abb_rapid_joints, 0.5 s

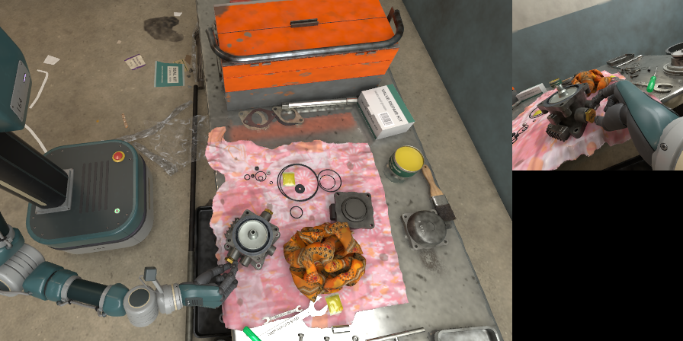R joints -12 29 26 92 94 -31 -5, 517 -401 34, 65 61 -45, 75 -61 27, 0, tips 4 38 124, 27 58 125, 7 44 76, -10 41 67, -21 40 60. Torso joints 357. Camera 553 -514 862, 8 40 -91, 99 -15 2
MoveAbsJ [-12.3,28.6,25.9,92.1,94.2,-31.5,-5.5], vmax, fine, tool0;
g_MoveTo 0.0;
Set_thumb [3.8,37.5,123.8];
Set_index [27.3,57.6,125.3];
Set_middle [6.9,44.2,76.2];
Set_ring [-9.7,40.9,67.3];
Set_little [-21.3,40.2,60.4];
Set_torso [356.7];

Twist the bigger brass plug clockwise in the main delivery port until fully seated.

g_MoveTo 16.0;
Set_thumb [6.9,24.3,124.0];
Set_index [22.6,68.6,125.3];
Set_ring [-9.7,40.9,66.4];
Set_little [-21.2,40.2,60.5];
